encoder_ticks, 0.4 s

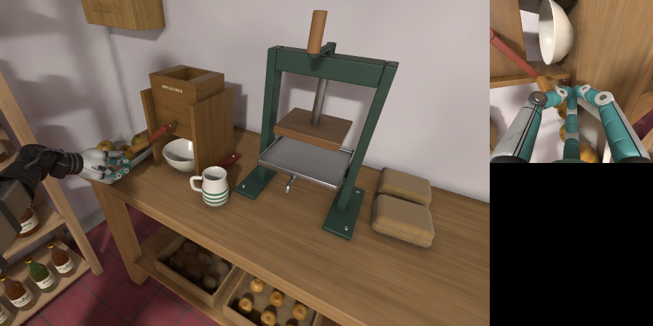R joints -95 52 51 -51 -52 -93, 143 704 84, 56 66 -50, -60 -9 -79, 0, tips 0 -6 146, 7 5 147, -7 5 146. Torso joints 527. Camera 433 8 562, 12 81 -57, 99 -12 3
971,52,51,1472,1455,987,0,0,-6,146,7,5,147,-7,5,146,527

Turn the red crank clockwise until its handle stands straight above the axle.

975,54,52,1478,1457,982,0,0,-4,144,2,2,144,-3,3,144,524
